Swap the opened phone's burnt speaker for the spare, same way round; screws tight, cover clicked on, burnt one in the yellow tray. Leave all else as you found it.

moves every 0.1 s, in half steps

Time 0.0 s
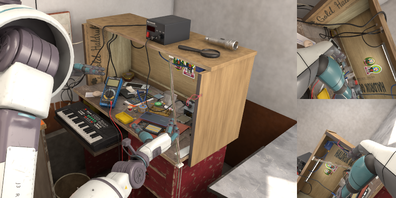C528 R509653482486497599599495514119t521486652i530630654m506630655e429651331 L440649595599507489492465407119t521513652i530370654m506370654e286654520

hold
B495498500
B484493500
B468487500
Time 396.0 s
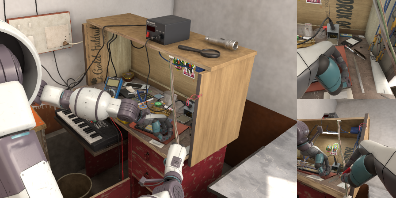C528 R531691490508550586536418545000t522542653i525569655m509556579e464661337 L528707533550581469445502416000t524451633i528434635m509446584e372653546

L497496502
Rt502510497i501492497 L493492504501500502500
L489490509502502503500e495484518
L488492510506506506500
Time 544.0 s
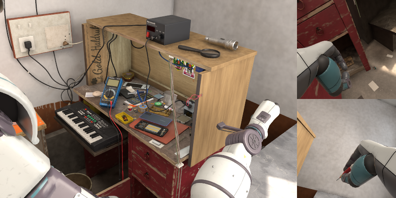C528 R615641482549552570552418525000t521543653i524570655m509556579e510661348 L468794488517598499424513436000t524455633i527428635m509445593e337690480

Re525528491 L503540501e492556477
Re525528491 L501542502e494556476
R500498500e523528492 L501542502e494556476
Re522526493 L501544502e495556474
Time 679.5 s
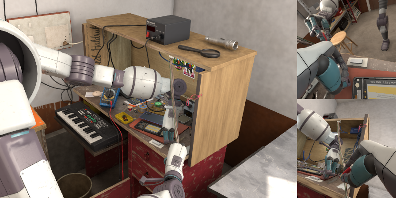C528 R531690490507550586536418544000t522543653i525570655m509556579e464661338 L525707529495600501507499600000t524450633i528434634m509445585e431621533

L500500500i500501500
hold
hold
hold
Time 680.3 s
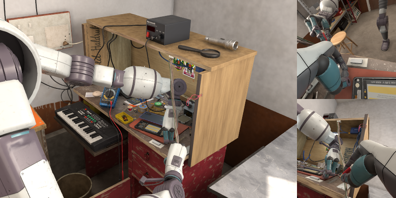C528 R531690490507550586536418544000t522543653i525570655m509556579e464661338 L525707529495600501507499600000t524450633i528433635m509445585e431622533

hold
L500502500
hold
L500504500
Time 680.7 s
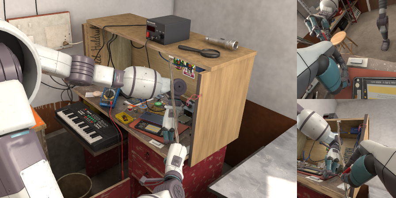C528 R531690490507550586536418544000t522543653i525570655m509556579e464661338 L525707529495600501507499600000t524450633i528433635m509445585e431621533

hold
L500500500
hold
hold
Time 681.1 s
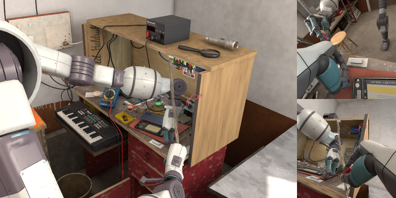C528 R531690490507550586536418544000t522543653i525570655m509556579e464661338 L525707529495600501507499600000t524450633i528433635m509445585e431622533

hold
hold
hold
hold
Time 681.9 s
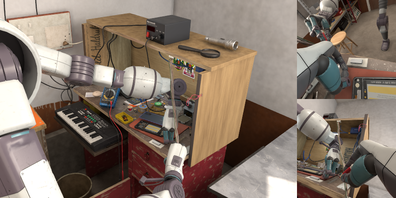C528 R531690490507550586536418544000t522543653i525570655m509556579e464661338 L525707529495600501507499600000t524450633i528433635m509445585e431622533

Lt501502500i500498500m500500503
Lt500504500i499495500m499498504
Lt500504500m499499504
Lt500503500i499496501m500501505
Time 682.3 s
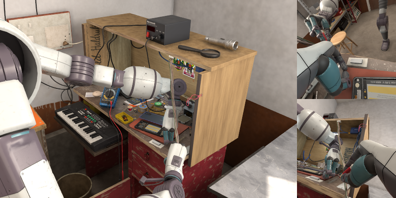C528 R531690490507550586536418544000t522543653i525570655m509556579e464661338 L525707529495600501507499600000t524454633i527429635m508444590e431622533

hold
hold
Li500501500
Li500501500
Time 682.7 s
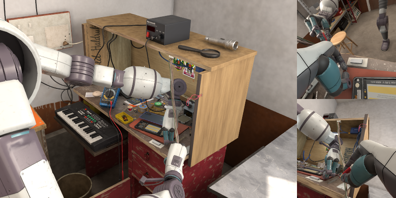C528 R531690490507550586536418544000t522543653i525570655m509556579e464661338 L525707529495600501507499600000t524455633i527428636m509446593e431622533

hold
hold
hold
hold
L500498500
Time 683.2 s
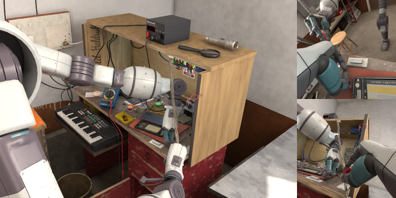C528 R531690490507550586536418544000t522543653i525570655m509556579e464661338 L525707529495600501507499600000t524455633i527428636m509446593e431622533

hold
L500498500
L500496500
hold
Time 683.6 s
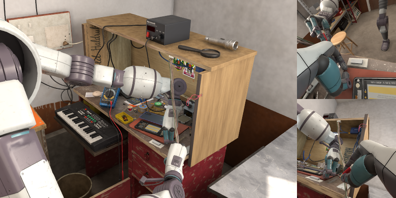C528 R531690490507550586536418544000t522543653i525570655m509556579e464661338 L525706529495600501507499600000t524455633i527428636m509446593e431622534

L500496500
L500496500
L500494500
L500494500
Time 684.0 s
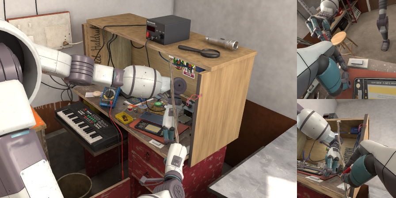C528 R531690490507550586536418544000t522543653i525570655m509556579e464661338 L525705529495600501507499600000t524455633i527428636m509446593e431621534

L503496501
hold
L507498500
L510498501
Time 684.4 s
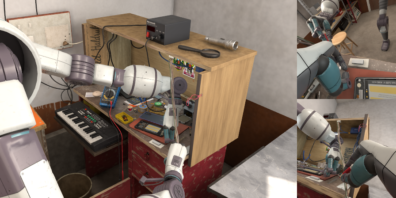C528 R531690490507550586536418544000t522543653i525570655m509556579e464661338 L526705529495600501507499600000t524455633i527428636m509446593e431621534

L513498501
Rt500510497 L511500502
hold
hold
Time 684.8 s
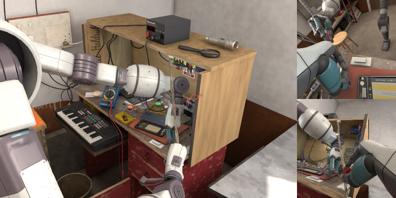C528 R531690490507550586536418544000t521543653i525570655m509556579e464661338 L528705529495600501507500600000t524455633i527428636m509446593e435619531

hold
hold
hold
hold
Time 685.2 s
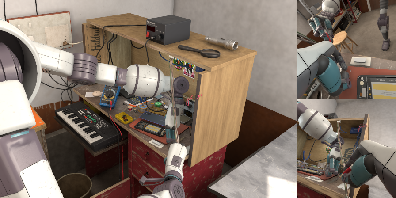C528 R531690490507550586536418544000t521543653i525570655m509556579e464661338 L528705529495600501507499600000t524455633i527428636m509446593e435619531

L501500502499484503500
L502498506499468503500
L498498508499458503500
L497496509498458501500
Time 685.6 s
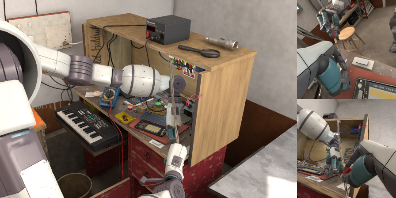C528 R531690490507550586536418544000t521543653i525570655m509556579e464661338 L528705530493600500489499599000t524455633i527428636m509446593e429622535

L495496508498458501500
L497498507500458500500
L497500507499458498500e442526535
L497500507499458498500
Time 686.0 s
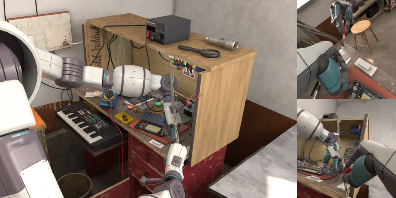C528 R531690490507550586536418544000t521543653i525570655m509556579e464661338 L527704532493600498457499590000t524455633i527428636m509446593e418628542

L494500506499458498500
Rt502509497 L495502503497458499500
L495500503497460499500
L496500505499460498500
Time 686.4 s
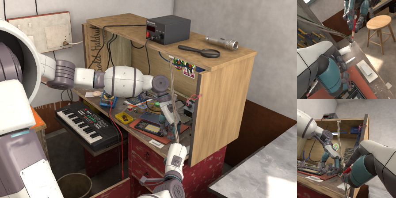C528 R531690490507550586536418544000t521543653i525570655m509556579e464661338 L527704532493600495433499574000t524455633i527428636m509446593e407633547

L493502504499460498500
L492504503499458498500
L492502503500458500500
L494502502500462500500
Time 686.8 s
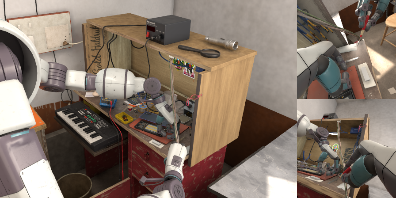C528 R531690490507550586536418544000t521543653i525570655m509556579e464661338 L525705533494600493414498551000t524455633i527429636m509446593e398637550

L497500502499476498500
hold
hold
L502500499502500499500
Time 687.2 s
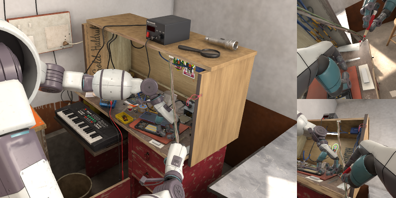C528 R531690490507550586536418544000t521543653i525570655m509556579e464661338 L525705533496600493411499545000t524455633i527429636m509446593e394639550

L500500500
hold
hold
hold
L499500491
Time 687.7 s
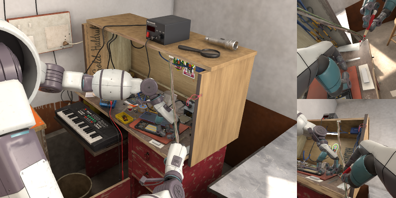C528 R531690490507550586536418544000t521543653i525570655m509556579e464661338 L525705533496600493410499544000t524455633i527429636m509446593e394639550

L496502483
L494502480
L495502484
L498504489
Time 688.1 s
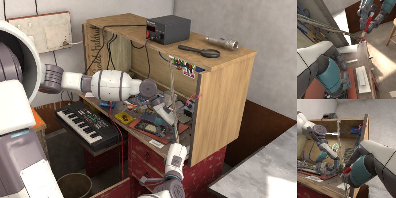C528 R531690490507550586536418544000t521543653i525570655m509556579e464661338 L524705530496600493410499544000t524455633i527429636m509446593e393640550

L499508496e502498503
hold
hold
hold
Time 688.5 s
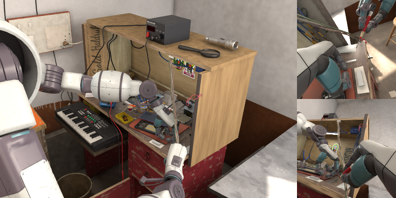C528 R531690490507550586536418544000t521543653i525570655m509556579e464661338 L524706529496600493410499545000t524455633i527429636m509446593e393639551

hold
hold
L499502498
L499506498
Rt503509498
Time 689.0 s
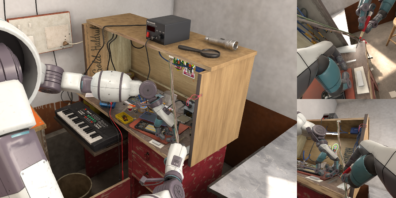C528 R531690490507550586536418544000t521543653i525570655m509556579e464661338 L524706529496600493410499545000t524455633i527429636m509446593e393640550

L500506500
L500504500
L500506500
hold
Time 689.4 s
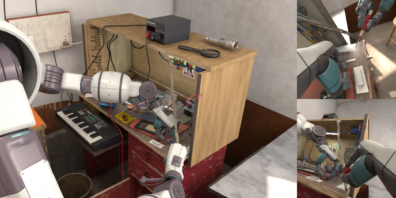C528 R531690490507550586536418544000t522543653i525570655m509556579e464661338 L524707529496600493410499545000t524455633i527429636m509446593e393640550

L500504500
hold
L497504499
L500500500
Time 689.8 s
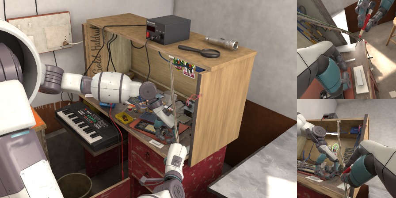C528 R531690490507550586536418544000t522543653i525570655m509556579e464661338 L524708529496600493410499545000t524455633i527429636m509446593e393640550

L500500500
Li500499500
hold
hold
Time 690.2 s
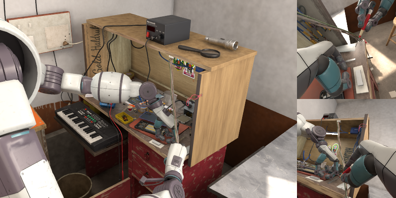C528 R531690490507550586536418544000t522543653i525570655m509556579e464661338 L524708529496600493410499545000t524455633i527428635m509446593e393640550

hold
hold
hold
hold
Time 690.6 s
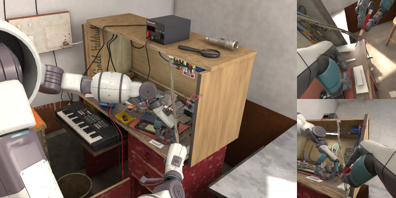C528 R531690490507550586536418544000t522543653i525570655m509556579e464661338 L524708529496600493410499545000t524455633i527428635m509446593e393640550

Lt500499500i500501500
Lt500496500i500504500
Lt500495500i501505500
Li501505500
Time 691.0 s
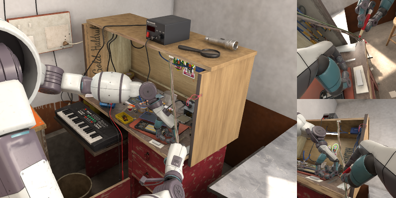C528 R531690490507550586536418544000t522543653i525570655m509556579e464661338 L524708529496600493410499545000t524452633i527431635m509446593e393640550

Lt500499500i500501500
Lt500499499i500502499m500500498
Lt500498499i500502499m500500496
hold
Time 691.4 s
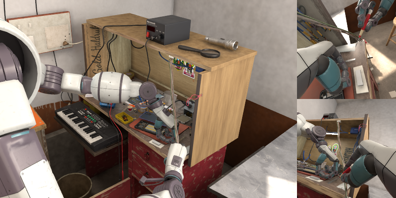C528 R531690490507550586536418544000t522543653i525570655m509556579e464661338 L524708529496600493410499545000t524451633i528433635m509446591e393640550

Lm500500496
Rt501510497 Lm500500496
hold
hold
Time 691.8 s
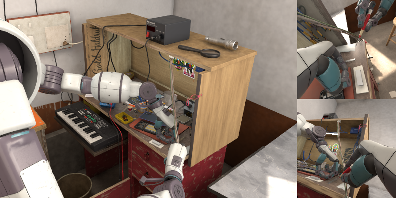C528 R531690490507550586536418544000t522543653i525570655m509556579e464661338 L524708529496600493410499545000t524451633i528433635m509446586e393640550

L500498500
hold
L500496500m500500499
hold
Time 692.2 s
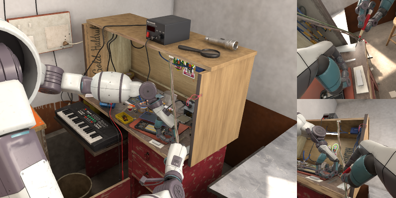C528 R531690490507550586536418544000t522543653i525570655m509556579e464661338 L524707529496600493410499545000t524451633i528433635m509446585e393640550

L500496500
hold
L500498500
hold
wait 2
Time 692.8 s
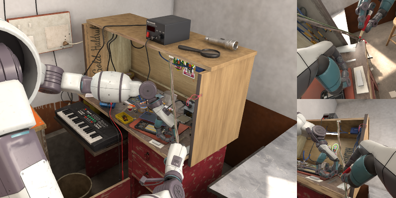C528 R531690490507550586536418544000t522543653i525570655m509556579e464661338 L524707529496600493410499545000t524451633i528433635m509446585e393640550

Lt500499499m500500501
hold
Li500501500m500500502
Lt500499500m500500502
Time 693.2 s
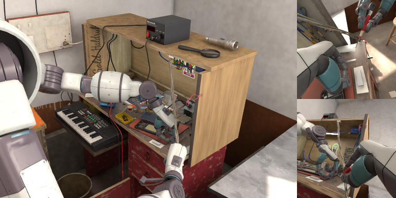C528 R531690490507550586536418544000t522543653i525570655m509556579e464661338 L524707529496600493410499545000t524451633i527433636m509446586e393640550

Lm500500503
hold
hold
Lm500500501
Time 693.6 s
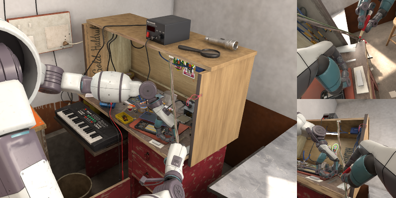C528 R531690490507550586536418544000t522543653i525570655m509556579e464661338 L524707529496600493410499545000t524451633i527433636m509446589e393640550

hold
hold
Lm500500501
hold
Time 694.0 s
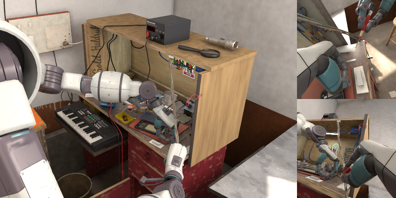C528 R531690490507550586536418544000t522543653i525570655m509556579e464661338 L524707529496600493410499545000t524451633i527433636m509446590e393640550

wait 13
L500498500
hold
L500496500
L500496500
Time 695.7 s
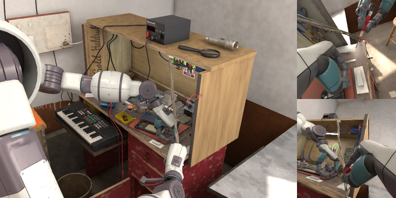C528 R531690490507550586536418544000t522543653i525570655m509556579e464661338 L524706529496600493410499545000t524451633i527433636m509446590e393640550

L500496500
L499496503
L501498504
L503498508
